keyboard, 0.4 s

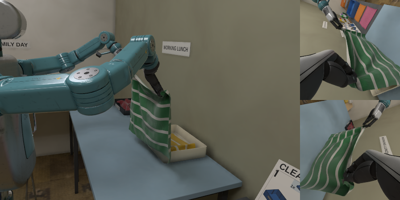R 48 188 884, 51 86 8, -15 0 99, 0, tips 13 44 125, 21 48 125, 4 54 125. L -94 168 1225, 41 86 30, -59 0 80, 0, tips 15 -39 125, 21 -45 124, 3 -49 125. Base. Camera 551, 1 24 97, 100 -5 0

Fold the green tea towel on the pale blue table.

R> d22 f19 w1 l1 L> d22 f20 w1 i1 l1
